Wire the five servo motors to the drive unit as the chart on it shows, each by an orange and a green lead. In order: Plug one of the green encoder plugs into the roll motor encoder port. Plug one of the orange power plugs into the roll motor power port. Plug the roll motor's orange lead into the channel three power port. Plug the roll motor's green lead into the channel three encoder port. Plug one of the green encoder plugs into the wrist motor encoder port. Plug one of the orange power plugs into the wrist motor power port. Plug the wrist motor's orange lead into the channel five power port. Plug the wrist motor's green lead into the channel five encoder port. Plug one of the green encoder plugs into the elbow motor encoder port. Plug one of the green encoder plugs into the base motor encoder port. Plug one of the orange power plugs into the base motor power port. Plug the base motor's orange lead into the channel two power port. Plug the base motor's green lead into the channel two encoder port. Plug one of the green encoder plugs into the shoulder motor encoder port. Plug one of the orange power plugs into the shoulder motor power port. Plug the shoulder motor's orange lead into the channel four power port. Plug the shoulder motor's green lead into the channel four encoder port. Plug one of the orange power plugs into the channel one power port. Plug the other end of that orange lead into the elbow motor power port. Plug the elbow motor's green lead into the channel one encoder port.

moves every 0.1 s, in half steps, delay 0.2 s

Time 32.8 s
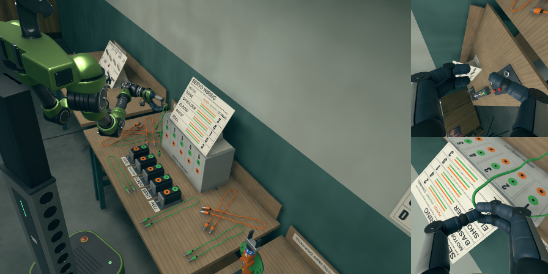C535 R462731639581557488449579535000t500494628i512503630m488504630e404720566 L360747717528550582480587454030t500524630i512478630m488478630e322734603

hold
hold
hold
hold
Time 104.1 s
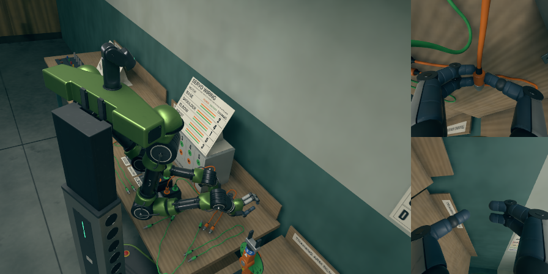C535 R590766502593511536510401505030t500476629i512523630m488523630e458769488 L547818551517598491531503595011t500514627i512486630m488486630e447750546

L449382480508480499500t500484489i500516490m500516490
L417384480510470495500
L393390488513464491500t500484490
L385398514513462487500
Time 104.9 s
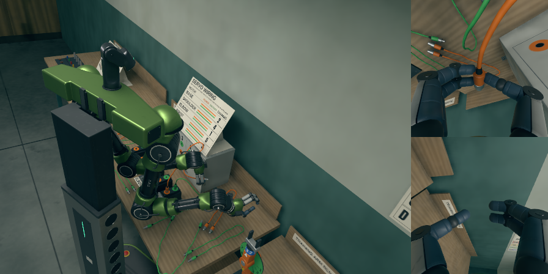C535 R590766502593511536510401505030t500476629i512523630m488523630e458769488 L524781552527596507502492600011t500514626i512486630m488486630e431760544

L416460628510466499500
L414482630512466501500
L410504628514466503500
L409526624516466507500
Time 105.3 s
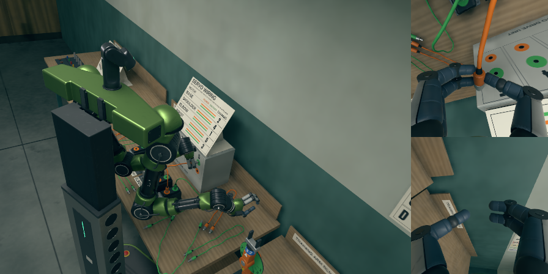C535 R590766502593511536510401505030t500476629i512523630m488523630e458769488 L509772573527595518483487598011t500514626i512486630m488486630e423764549

L409548620517468509500t500485491
L411562616517470511500
L415572614517472513500
L430574611515474513500
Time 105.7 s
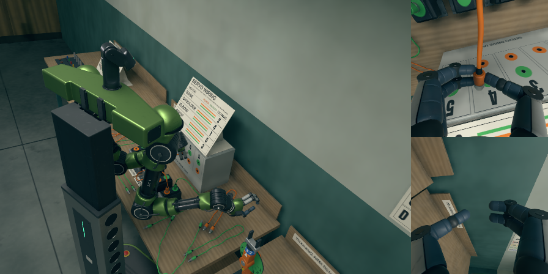C535 R590766502593511536510401505030t500476629i512523630m488523630e458769488 L494777594519593530465478591011t500514626i512486630m488486630e414767554

L448578603513478511500
L474578582512484507500
R498498498 L496574554
L508558527
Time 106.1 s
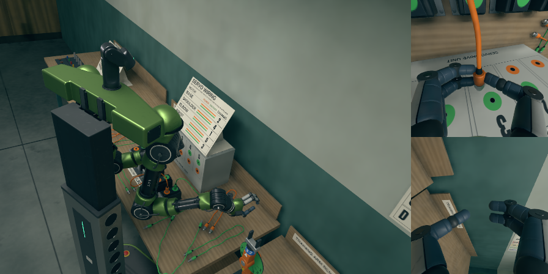C535 R590766502593511536510401505030t500476629i512523630m488523630e458769488 L483789613508592539454468583011t500514626i512486630m488486630e407769556

L509532511
hold
L500502500t500488495i500514491m500514492
Lt500491497i500512493m500512493
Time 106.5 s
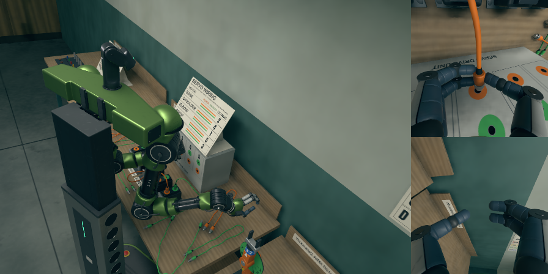C535 R590766502593511536510401505030t500476629i512523630m488523630e458769488 L484799618506591542453466581011t500514626i512486630m488486630e407769557

hold
hold
Lt500489494
hold
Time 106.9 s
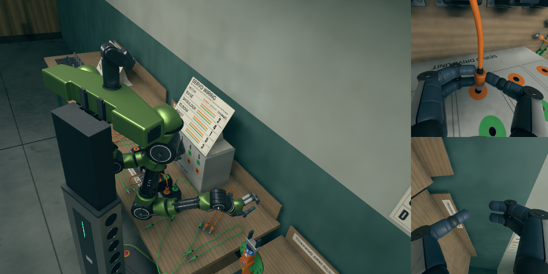C535 R590766502593511536510401505030t500476629i512523630m488523630e458769488 L484799619506591542453466581012t500516628i512487629m488487630e407769557

hold
hold
L502500500500502500500
L506500502500504500500
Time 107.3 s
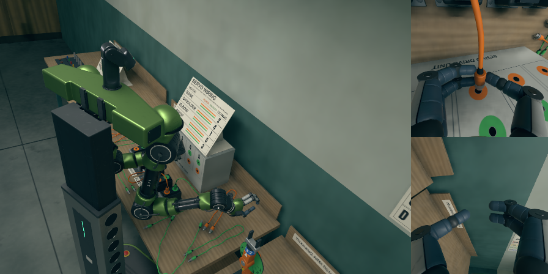C535 R590766502593511536510401505030t500476629i512523630m488523630e458769488 L484799618506591542453466581012t500516628i512487629m488487630e407769557

L508500505
L508498505
L508498505
L506500504
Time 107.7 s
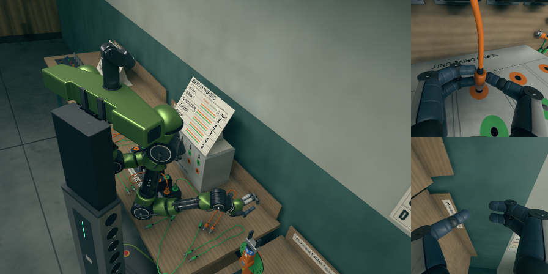C535 R590766502593511536510401505030t500476629i512523630m488523630e458769488 L485799619506591542454466582012t500516628i512487629m488487630e408769557

L504502504
L502502504
L502500502t500488493m500510494
L502498502
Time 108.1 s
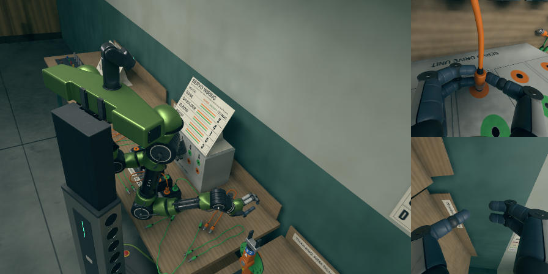C535 R590766502593511536510401505030t500476629i512523630m488523630e458769488 L486799620506591542454466582012t500516628i512487629m488487629e409768558

L502498502
Lt500487493i500512493m500511494
Lt500485491i500513492m500512493
Lt500483489i500515491m500514492
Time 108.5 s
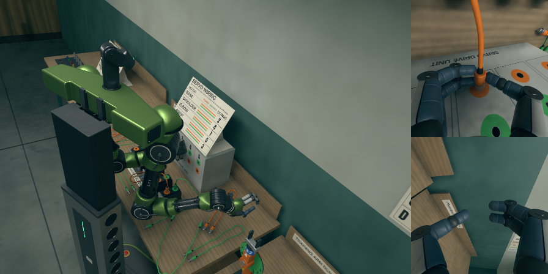C535 R590766502593511536510401505030t500476629i512523630m488523630e458769488 L487799620506591542454466582012t500516628i512487629m488487629e410768558

Lm500515492
Lt500483489i500516490
L504498502
L508498507
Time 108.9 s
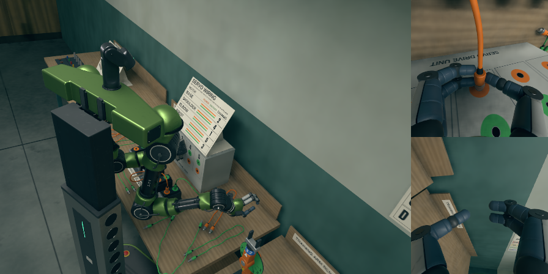C535 R590766502593511536510401505030t500476629i512523630m488523630e458769488 L487799620506591542454466582011t500515628i512487629m488487629e410768558

L513498511
L517498511
L517498511
hold
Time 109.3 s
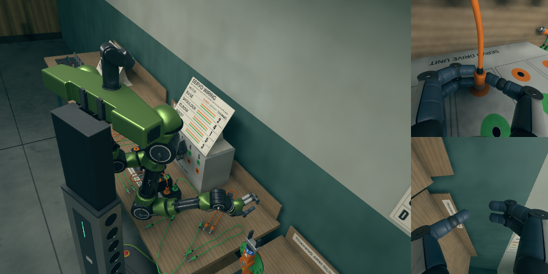C535 R590766501593511536510401505030t500476629i512523630m488523630e458769488 L488799621506591542454466582011t500515627i512487629m488487629e411768559

L508500507
L502498502
L498498500
L494498498
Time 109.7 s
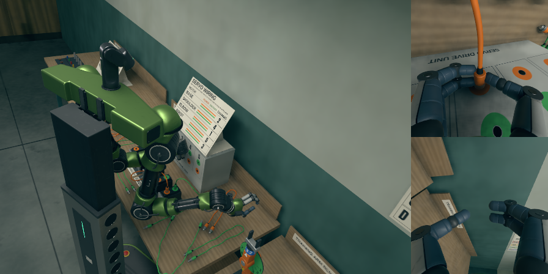C535 R590766501593511536510401505030t500476629i512523630m488523630e458769488 L489799622506591542454466582011t500515627i512487629m488487629e412768559

L492498495
hold
Lt500486492i500513492m500512494
Lt500488494i500512493m500511495
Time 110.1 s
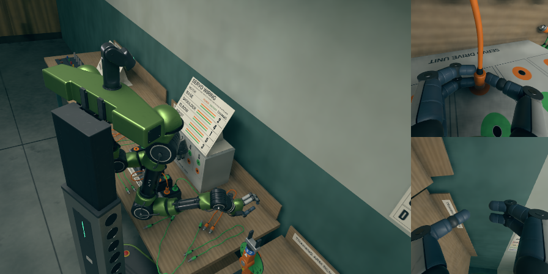C535 R590766502593511536510401505030t500476629i512523630m488523630e458769488 L488799621507591542454466582011t500515627i512487629m488487629e411768559

Lt500486492i500513492m500512494
Lt500484490i500515491m500514492
L494500498t500487492i500512493m500511494
Lt500495498i500504498m500504498
L496500500t500501500i500499500m500499500
Lt500502500i500498500m500498500
L496496498t500503500i500497500m500497500
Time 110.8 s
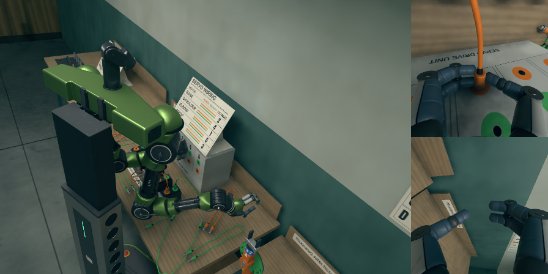C535 R590766502593511536510401505030t500476629i512523630m488523630e458769488 L488799621506591542454466582012t500516628i512486629m488487630e411768559

L491474485t500504500i500496500m500496500
L488448473t500507500i500493500m500492500
L488420471t500505501i500494501
L490402475m500495501
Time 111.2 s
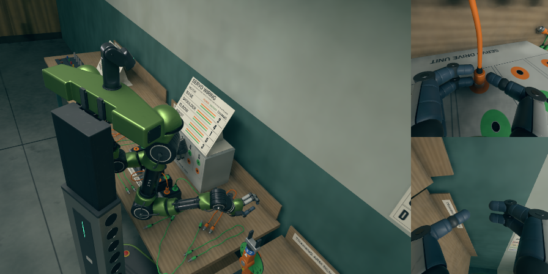C535 R590766502593511536510401505030t500476629i512523630m488523630e458769488 L488797620506591542454466582020t500520628i512482630m488483630e411768558

L487390489500498498500
L480392505500496498500
L451408541500486496500
L420428574501476492500
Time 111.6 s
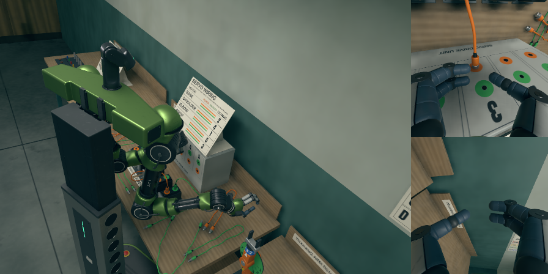C535 R590766501593511536510401505030t500476629i512523630m488523630e458769488 L486780616507591542454466582030t500524629i512478630m488477631e412768558

L398456603503466490500
L389480616505462490500
L387500622507460492500
L385512622508460495500
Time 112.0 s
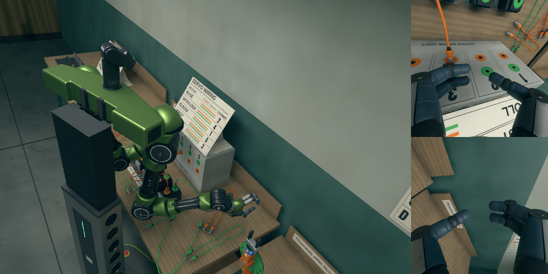C535 R590766502593511536510401505030t500476629i512523630m488523630e458769488 L473769629505590543441468574030t500524629i512477631m488477631e413767562

L385520620508460495500
L383524618508458495500
L381526616509458493500
L379524614511458493500
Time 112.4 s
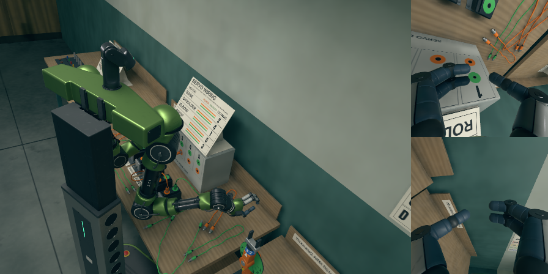C535 R590766502593511536510401505030t500476629i512523630m488523630e458769488 L453771651498588547424469557030t500524629i512477631m488477631e408767567

L382522608511462493500
L388520600508464495500
L404518581508470495500
L425514563506478496500
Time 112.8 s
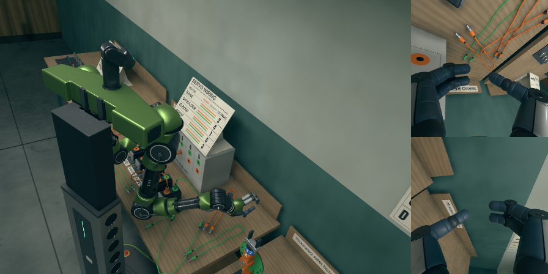C535 R590766502593511536510401505030t500476629i512523630m488523630e458769488 L433775670491586549411470535030t500524629i512477631m488477631e406767573

L453508537504486498500
hold
hold
L498498500502500500500
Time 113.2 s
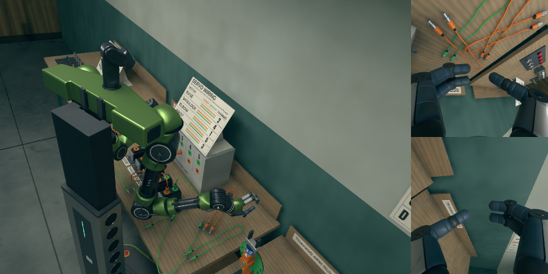C535 R590766502593511536510401505030t500476629i512523630m488523630e458769488 L421777680486585550407471523030t500524629i512477631m488477631e404766578

hold
hold
R498496500 L498496498
R498486500e500486500 L498486498e500486500
R498470498e500472500 L500472498e500470500
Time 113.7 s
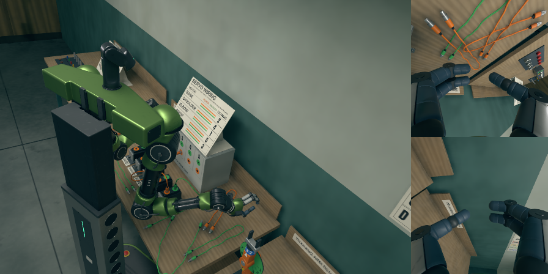C535 R590766502593511536510401505030t500476629i512523630m488523630e458769488 L420777681486585551407471522030t500524629i512477631m488477631e404766579

R498454498e502456500 L500454498e502456502
R498442498e504452500 L500442498e502450504
R498440498e504450498 L498438498e502448504
R500442498e504450500 L498442498e502448502
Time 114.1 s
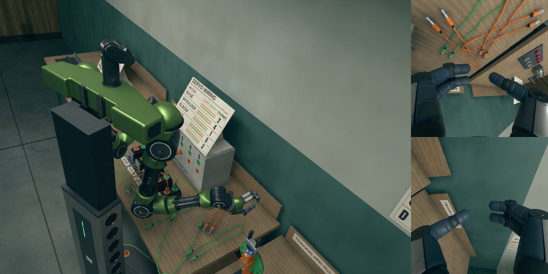C535 R590762502593511536510401505030t500476629i512523630m488523630e458765488 L420773681486585551407471522030t500524629i512477631m488477631e404762579

R500444498e502450500 L498444498e502448502
R498446498e502448500 L498446498e502448502
R498446498e500448500 L498446498e502448502
R498448498e500448500 L498448498e500448502
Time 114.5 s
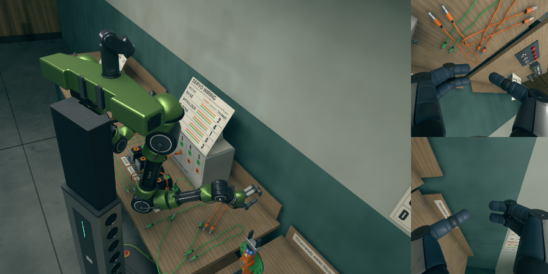C535 R590752502593511536510401505030t500476629i512523630m488523630e459756488 L420763680486585551407471523030t500524629i512477631m488477631e404753579

R498448498e500448500 L498448498e500448502
R498450498e500448500 L498450500e500448502
R498450498e500448500 L500448500e500448502
R498452498e500448500 L500452498e500448500
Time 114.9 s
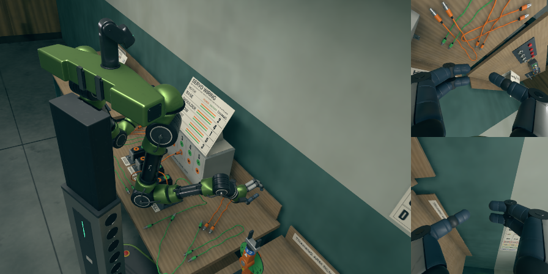C535 R590743502593511536510401505030t500476629i512523630m488523630e459747488 L420754680486585551407471522030t500524629i512477631m488477631e404744579

R498460498e496448500 L498458498e498450498
R498474498e496462500 L498474498e498464498
hold
hold
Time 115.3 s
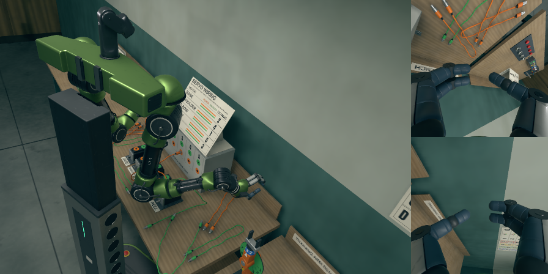C535 R590734502593511536510401505030t500476629i512523630m488523630e459738488 L421746680486585551407471522030t500524629i512477631m488477631e404735579

hold
hold
B495502500
B483506500
B469511500
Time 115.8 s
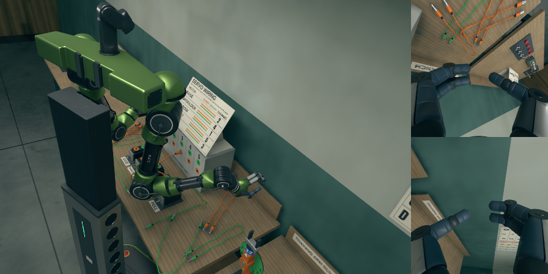C535 R590733502593511536510401505030t500476629i512523630m488523630e458736488 L420744681486585551407471522030t500524629i512477631m488477631e404733578

R487492491 B458514500
B453516500
B454516500
B463513500
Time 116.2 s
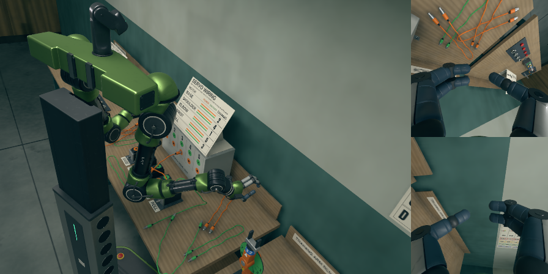C535 R581734495593512536510401506030t500476629i512523630m488523630e447736481 L411745674485585551407471522030t500524629i512477631m488477631e393733571

B477508500
hold
hold
hold
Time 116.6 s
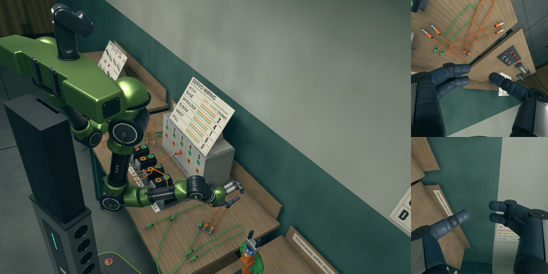C535 R563732483593510536509401505030t500476629i512523630m488523630e434736471 L393743662487585551407472522030t500524629i512477631m488477631e379733561

hold
hold
hold
hold
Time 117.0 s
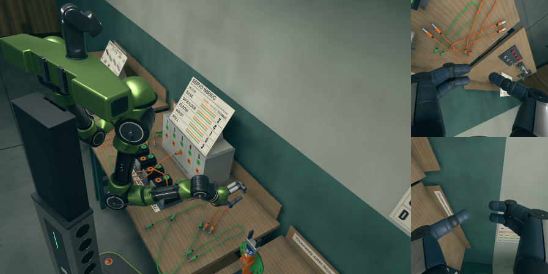C535 R567734486593512536511401506030t500476629i512523630m488523630e434736471 L398745665485585551407471523030t500524629i512477631m488477631e380733562

hold
hold
hold
hold
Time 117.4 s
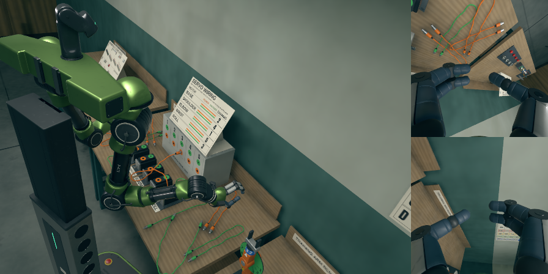C535 R565733484593511536510401505030t500476629i512523630m488523630e434736471 L395744663486585551407471522030t500524629i512477631m488477631e379733561

hold
R484508505501506510500t500501500i500499500m500499500
R471520518504514524500t500502500 L496498498
R453538533505522540500t500500501i500499500m500500501
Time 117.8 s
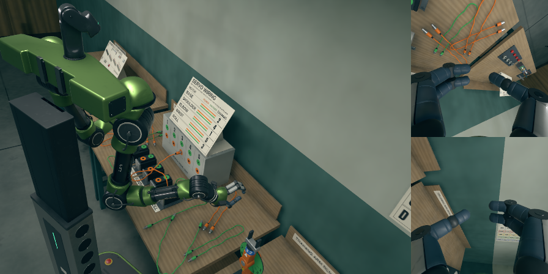C535 R566733485593511536510401505030t500476629i512523630m488523630e434736471 L396744664486585551407471523030t500524629i512477631m488477631e379733561

R439550544506530551500t500503499i500497499m500497499
R422560548508538557500t500500501i500499500m500499500
R408566549508542559500
R392570546508544559500t500499501i500501501
